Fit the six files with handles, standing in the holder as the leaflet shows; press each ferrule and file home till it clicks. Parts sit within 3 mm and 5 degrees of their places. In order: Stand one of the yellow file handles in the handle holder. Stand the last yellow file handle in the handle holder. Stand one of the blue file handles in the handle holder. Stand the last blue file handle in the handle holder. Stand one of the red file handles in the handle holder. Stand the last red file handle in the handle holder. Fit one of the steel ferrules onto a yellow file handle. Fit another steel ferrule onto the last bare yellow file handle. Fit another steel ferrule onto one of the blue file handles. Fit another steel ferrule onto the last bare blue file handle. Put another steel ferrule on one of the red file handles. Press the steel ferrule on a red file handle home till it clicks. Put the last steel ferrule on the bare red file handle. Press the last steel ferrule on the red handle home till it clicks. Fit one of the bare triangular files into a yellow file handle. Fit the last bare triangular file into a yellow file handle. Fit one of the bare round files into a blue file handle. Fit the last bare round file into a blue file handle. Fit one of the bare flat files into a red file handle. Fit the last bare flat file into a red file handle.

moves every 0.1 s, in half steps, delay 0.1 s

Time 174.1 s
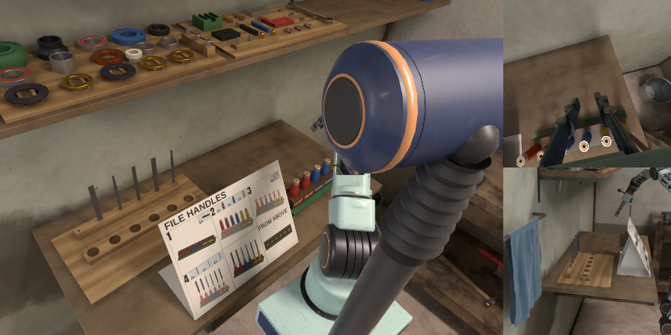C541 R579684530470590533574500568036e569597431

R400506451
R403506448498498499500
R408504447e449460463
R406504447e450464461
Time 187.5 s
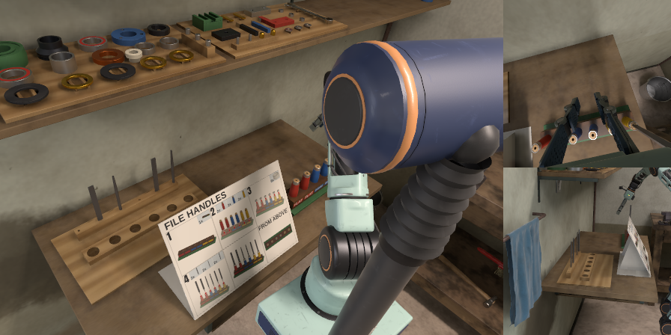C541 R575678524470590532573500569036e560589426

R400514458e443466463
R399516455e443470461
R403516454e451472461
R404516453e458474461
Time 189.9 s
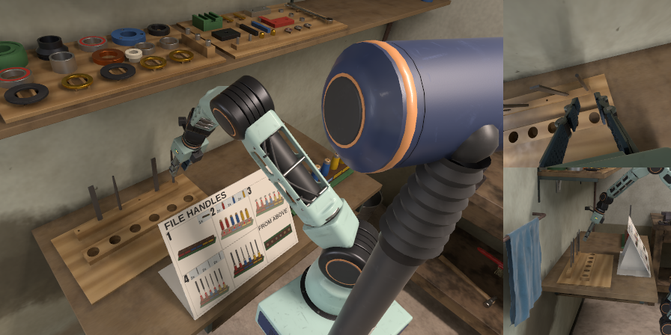C541 R454700473470590531572500570036e502584386

hold
hold
R487510515
R474520529
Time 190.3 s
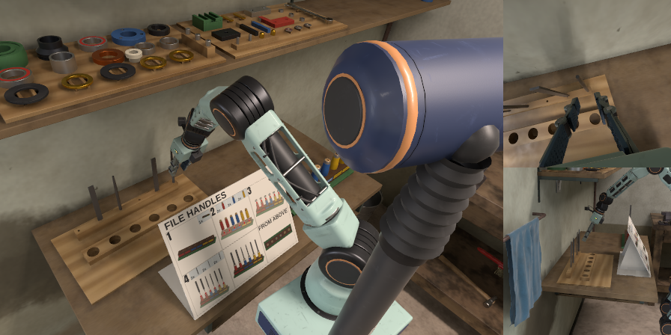C541 R454700473470590531572500570036e502584387

R471524533
R477518526502500501464
R487510515
R494504506
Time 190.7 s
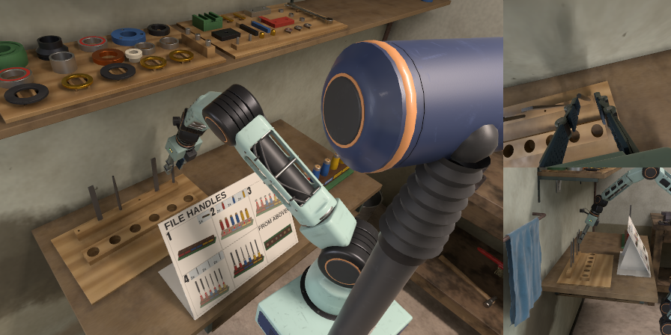C541 R448705479470590531572500570034e498592391

hold
hold
hold
R500478500
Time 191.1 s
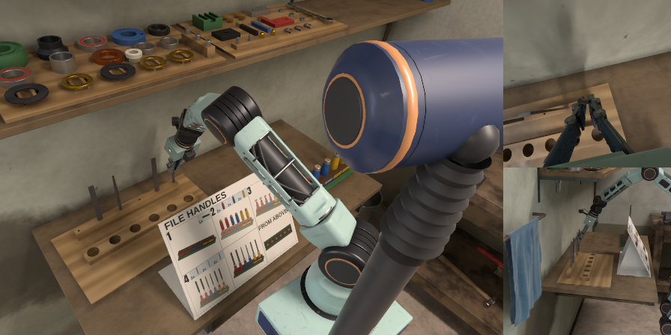C541 R447705480469590532572500570009e498592392

R503456499
R507442498
R519438500e513472479
R547446503
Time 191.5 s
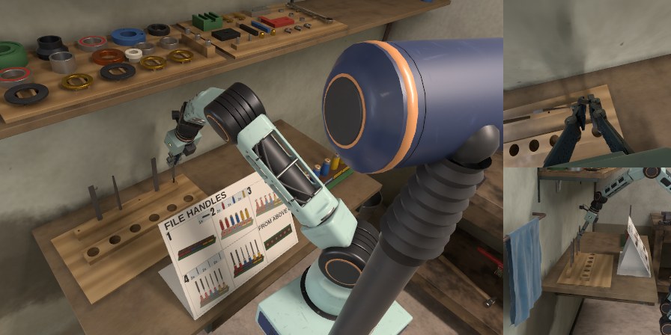C541 R448697480469590532571500570008e500588389

R575458503
R592468506
R597476506498500499500
R601480507
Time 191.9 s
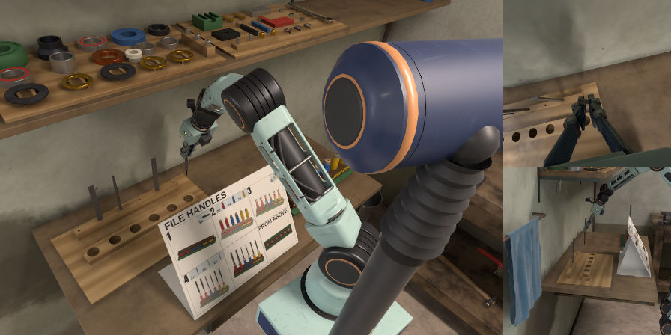C541 R463687481469589532572500570008e509579387

R604482510
R601482513e544474508
R598480515
R598480515
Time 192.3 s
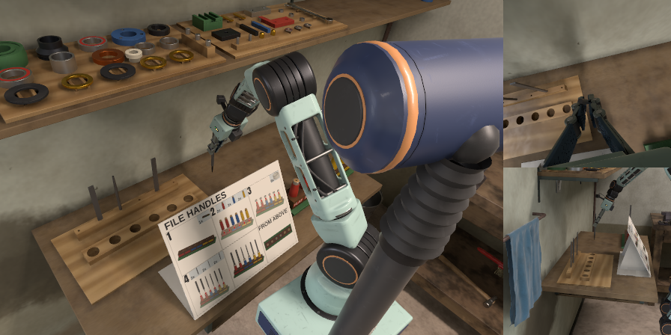C541 R486683483469590532572500570008e521571389

R604478516
R601478518500502500500
R597478518
R596476520
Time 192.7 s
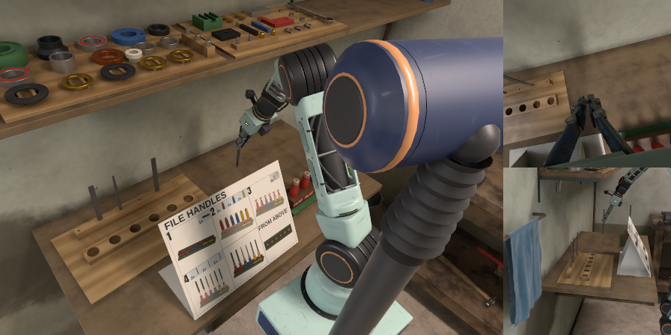C541 R508678487469590532572500569008e532567391

R597476518e527498513
R599476519
R598476521
R598478521
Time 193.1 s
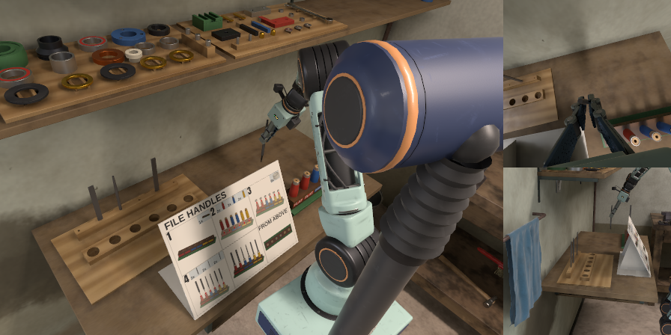C541 R530673491470590532572500569008e539566394

R600478521
R600478521500502500500
R600480521
R600482521
